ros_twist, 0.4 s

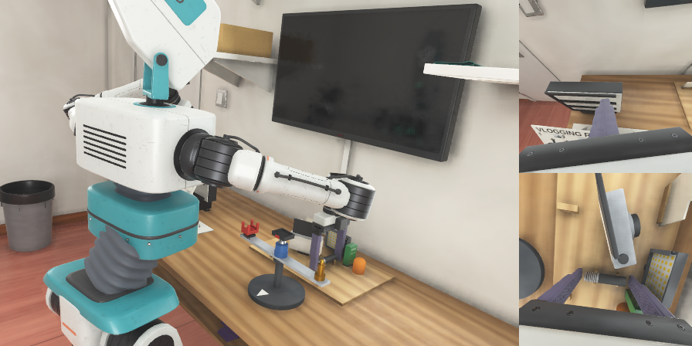R 517 -303 28, 0 0 -100, 98 -21 0, 109. L 507 318 330, 67 2 -74, 0 -100 -3, 0. Base. Camera -539 -774 600, 78 57 -26, 60 -79 9

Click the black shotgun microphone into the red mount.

right_twist: {linear: {x: 0.000, y: 0.000, z: -0.001}, angular: {x: 0.00, y: 0.00, z: -0.01}}
right_gripper: {position: 0.079}
left_twist: {linear: {x: 0.000, y: 0.000, z: 0.000}, angular: {x: 0.00, y: 0.00, z: 0.00}}
left_gripper: {position: 0.000}
cmd_vel: {linear: {x: 0.000, y: 0.000}, angular: {z: 0.000}}
